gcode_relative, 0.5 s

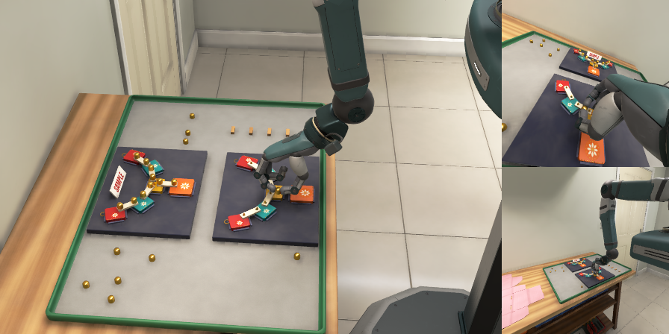R 475 100 52, 9 33 -94, 97 -25 0, 2, tips 18 34 106, 18 57 108, 6 44 68. Base. Camera 429 1045 945, 8 -75 -66, -100 -10 -1

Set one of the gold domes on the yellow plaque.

G91 G1 X-0.6 Y-21.8 Z-11.6 A-0.4 B-0.1 C-2.8 S0.0
